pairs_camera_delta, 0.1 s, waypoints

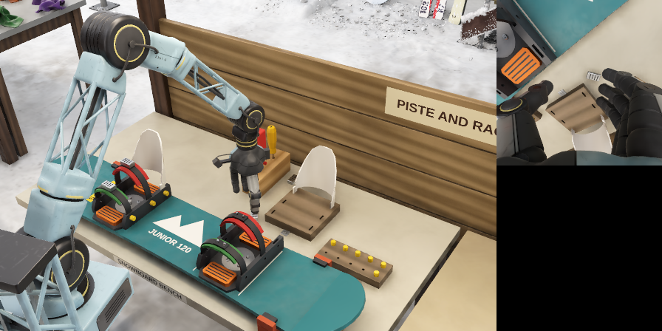R 4 87 1795, 5 82 57, -23 -54 81, 84, tips 0 -61 176, 30 49 178, 0 47 178, -30 47 178. Base. Camera 1239, -6 -81 -58

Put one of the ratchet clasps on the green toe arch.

position x=+4 y=+5 z=+27 rotation rx=+0.5 ry=+3.0 rz=+1.9 grip=-13 thumb thumb_x=+0 thumb_y=+7 thumb_z=+0 index index_x=+0 index_y=-8 index_z=+0 middle middle_x=+0 middle_y=-9 middle_z=+0 ring ring_x=+0 ring_y=-9 ring_z=+0 | base forward=+0 left=+0 turn_left=+0.0
